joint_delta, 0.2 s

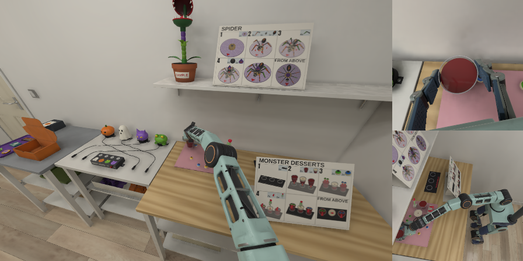R joints -12 75 24 38 -52 28 -143, 882 267 86, 71 12 -70, 17 -99 -1, 73. Torso joints 357. Base. Head 5 31. Camera 11 143 697, 85 7 -52, 9 -100 0

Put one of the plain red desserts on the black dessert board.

R515444488571497491526492 B500500500 E500499
